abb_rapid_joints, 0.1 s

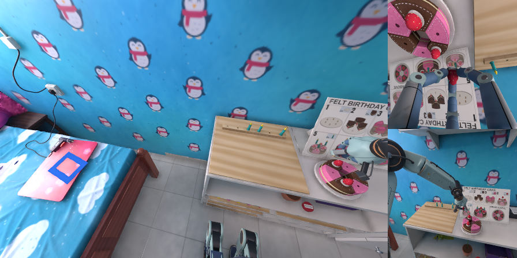R joints 39 9 111 38 27 -111, 444 -299 155, 48 -16 -86, 66 71 24, 21, tips 0 -18 146, 16 9 146, -16 9 146. Torso joints 149. Base. Camera 58 226 615, 63 14 -77, 21 -98 0
MoveAbsJ [38.7,8.9,110.9,38.0,26.9,-110.5], vmax, fine, tool0;
g_MoveTo 20.7;
Set_thumb [0.0,-18.3,146.1];
Set_index [16.0,9.1,146.4];
Set_middle [-15.9,9.1,146.2];
Set_torso [149.1];
Set_base [0.0,0.0,0.0];

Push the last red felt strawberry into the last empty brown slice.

MoveAbsJ [43.6,11.2,109.9,41.2,25.1,-112.4], vmax, fine, tool0;
g_MoveTo 6.1;
Set_thumb [0.0,-15.3,145.2];
Set_index [11.0,6.1,144.4];
Set_middle [-11.9,7.1,144.2];
Set_base [0.0,0.2,0.0];
